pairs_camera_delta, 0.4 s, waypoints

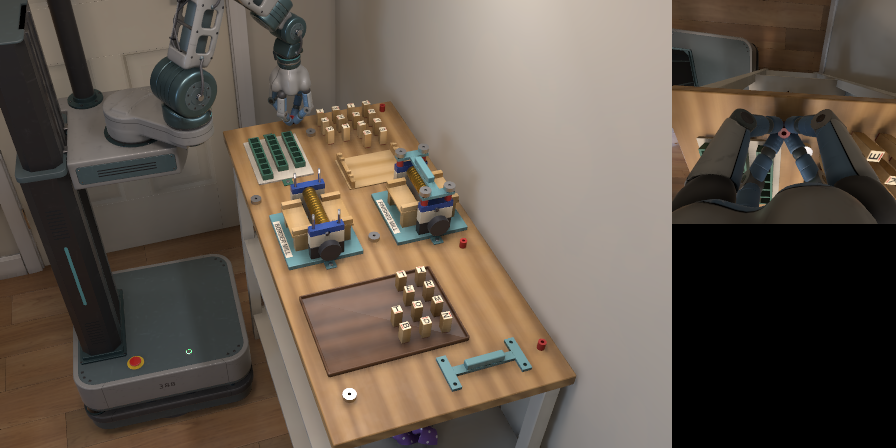R -118 -284 1945, 0 73 68, 92 27 -29, 9, tips 0 -15 156, 15 0 156, 0 14 156, -14 0 156. Base. Camera 1141, 0 -74 -68

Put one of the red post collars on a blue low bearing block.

position x=+23 y=+21 z=-93 grip=-9 thumb thumb_x=+0 thumb_y=+10 thumb_z=-6 index index_x=-20 index_y=+0 index_z=-12 middle middle_x=+0 middle_y=-20 middle_z=-12 ring ring_x=+22 ring_y=+0 ring_z=-13 | base forward=+0 left=+0 turn_left=+0.0
